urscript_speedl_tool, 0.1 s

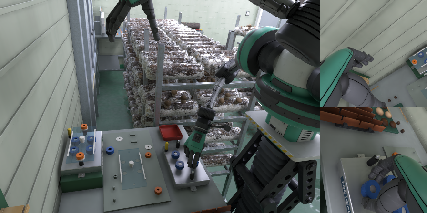R 195 663 707, 0 100 -1, -50 -1 -87, 37, tips 16 20 125, 24 72 125, 6 71 126, -10 42 56, -22 42 51. L -59 115 578, 0 100 0, 98 0 22, 96, tips 15 12 123, 21 -106 124, 4 -106 125, -13 -107 122, -28 -104 102. Base. Camera 720, 3 48 87, 100 -6 0

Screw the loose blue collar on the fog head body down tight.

speedl(in_tool([-0.003, -0.005, 0.000, 0.02, 0.00, -1.70]), a=5) # right
rq_move(148) # right
set_thumb([0.000, 0.000, 0.000]) # right
set_index([0.000, 0.000, 0.000]) # right
set_middle([0.000, 0.015, 0.000]) # right
set_ring([0.000, 0.000, 0.000]) # right
set_little([0.000, 0.000, 0.000]) # right
speedl(in_tool([0.000, 0.000, 0.000, 0.00, 0.00, 0.00]), a=5) # left
rq_move(0) # left
set_thumb([0.000, 0.000, 0.000]) # left
set_index([0.000, 0.000, 0.000]) # left
set_middle([0.000, 0.000, 0.000]) # left
set_ring([0.000, 0.000, 0.000]) # left
set_little([0.000, 0.000, 0.000]) # left
set_base([0.000, 0.000, 0.00])
